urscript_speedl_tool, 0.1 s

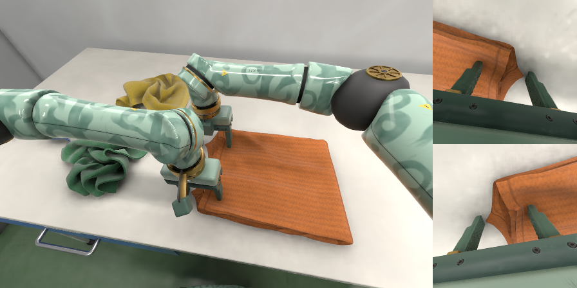R -4 418 334, 14 99 -3, 97 -15 -20, 74. L -34 418 178, 15 99 -3, -96 15 21, 74. Base. Head 0 52. Camera 1237, 0 79 62, 100 0 0

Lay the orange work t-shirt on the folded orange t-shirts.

speedl(in_tool([0.000, 0.000, 0.000, 0.00, -0.03, -0.04]), a=5) # right
rq_move(83) # right
speedl(in_tool([-0.003, 0.001, 0.001, -0.04, 0.01, 0.01]), a=5) # left
rq_move(84) # left
set_base([0.000, 0.000, 0.00])
set_head([0.00, 0.00])
